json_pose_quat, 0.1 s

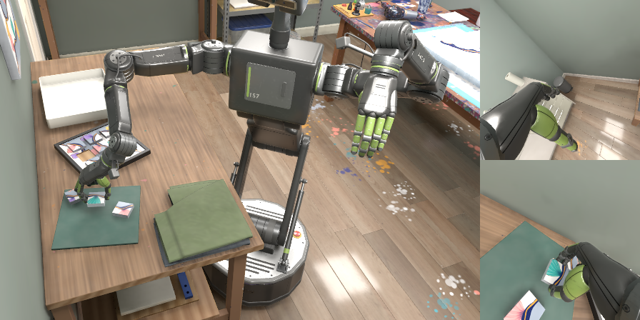R 530 -430 864, 1 1 -100, 41 -91 -1, 48, tips 15 16 124, 24 79 125, 7 79 125, -10 40 59, -21 40 54. L 498 299 1294, 0 0 -100, -100 0 0, 96, tips 15 12 123, 21 -106 124, 4 -106 125, -13 -107 122, -28 -104 102. Base. Camera 1339 241 1871, -74 -19 -65, -30 95 6
{"right": {"position": [0.530, -0.430, 0.864], "rotation": [0.005, -0.978, -0.210, -0.006], "gripper": 0.048, "thumb": [0.015, 0.016, 0.124], "index": [0.024, 0.079, 0.125], "middle": [0.007, 0.079, 0.125], "ring": [-0.010, 0.040, 0.059], "little": [-0.021, 0.040, 0.054]}, "left": {"position": [0.498, 0.299, 1.294], "rotation": [0.001, 0.707, -0.707, -0.001], "gripper": 0.096, "thumb": [0.015, 0.012, 0.123], "index": [0.021, -0.106, 0.124], "middle": [0.004, -0.106, 0.125], "ring": [-0.013, -0.107, 0.122], "little": [-0.028, -0.104, 0.102]}, "base": [0.000, 0.000, 0.000]}

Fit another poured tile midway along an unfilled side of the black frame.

{"right": {"position": [0.488, -0.458, 0.869], "rotation": [0.004, -0.991, -0.137, -0.001], "gripper": 0.033, "thumb": [0.015, 0.023, 0.123], "index": [0.024, 0.075, 0.125], "middle": [0.006, 0.075, 0.124], "ring": [-0.010, 0.040, 0.058], "little": [-0.021, 0.041, 0.052]}, "left": {"position": [0.498, 0.298, 1.294]}}
